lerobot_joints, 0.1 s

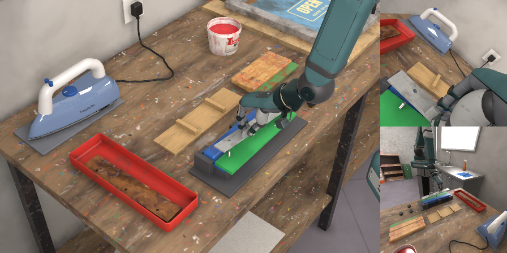R joints -40 41 129 -33 5, 424 328 110, 6 12 -99, 81 58 12, 0, tips 16 41 124, 21 55 125, 5 55 126. Torso joints 778. Base. Camera -442 640 955, 72 -14 -67, -20 -98 -1
{"j1.pos": -39.9, "j2.pos": 40.8, "j3.pos": 128.7, "j4.pos": -33.4, "j5.pos": 5.4, "grip.pos": 0, "thumb_x.pos": 15.7, "thumb_y.pos": 41.0, "thumb_z.pos": 123.6, "index_x.pos": 21.4, "index_y.pos": 54.7, "index_z.pos": 125.0, "middle_x.pos": 4.7, "middle_y.pos": 55.1, "middle_z.pos": 125.7, "t1.pos": 778.3, "forward.pos": 0.0, "left.pos": 0.0, "turn_left.pos": 0.0}

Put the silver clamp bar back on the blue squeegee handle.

{"j1.pos": -39.9, "j2.pos": 41.1, "j3.pos": 128.8, "j4.pos": -34.0, "j5.pos": 4.7, "grip.pos": 0, "thumb_x.pos": 22.8, "thumb_y.pos": 85.2, "thumb_z.pos": 93.0, "index_x.pos": 18.4, "index_y.pos": 24.8, "index_z.pos": 107.1, "middle_x.pos": 4.8, "middle_y.pos": 37.3, "middle_z.pos": 115.5, "t1.pos": 778.3, "forward.pos": 0.0, "left.pos": 0.0, "turn_left.pos": 0.0}
